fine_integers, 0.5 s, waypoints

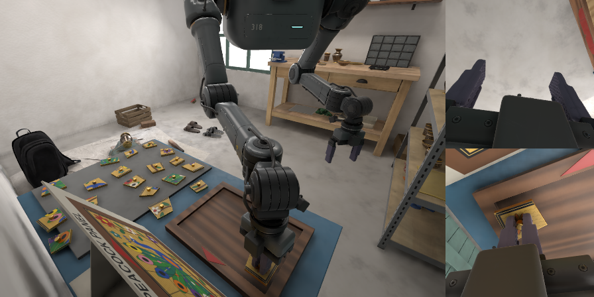R 581 -159 57, 0 0 -100, -82 -57 0, 11. L 200 276 52, 0 0 -100, 0 -100 0, 94. Base. Camera 841 -275 496, -86 11 -49, 12 99 0
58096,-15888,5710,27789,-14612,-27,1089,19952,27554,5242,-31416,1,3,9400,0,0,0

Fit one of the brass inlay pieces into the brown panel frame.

58359,-16160,3875,27791,-14610,-31,0,19976,27562,5250,-31416,0,0,9400,13,6,-1
